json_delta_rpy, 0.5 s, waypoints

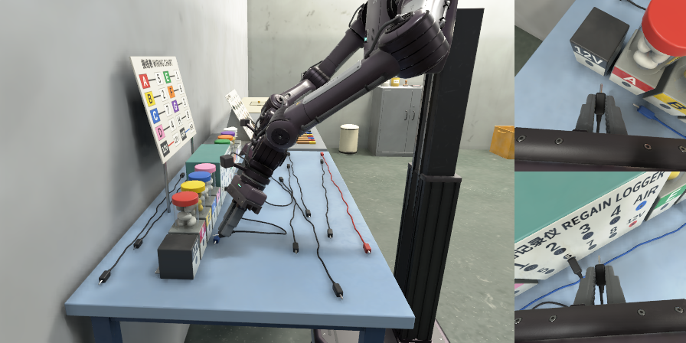R 531 17 89, 49 -23 -84, -43 -90 0, 13. L 529 425 80, 48 24 -84, 44 -90 0, 13. Base. Camera 407 1150 462, 6 -95 -31, -100 -6 0

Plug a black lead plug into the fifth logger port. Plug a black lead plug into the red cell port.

{"right": {"position": {"x": 4.9, "y": 60.6, "z": 4.3}, "rotation": {"roll": 0.1, "pitch": 0.0, "yaw": 20.6}, "grip": 0.00}, "left": {"position": {"x": 6.1, "y": -17.8, "z": 6.8}, "rotation": {"roll": -0.2, "pitch": -0.3, "yaw": -20.4}, "grip": 0.00}}
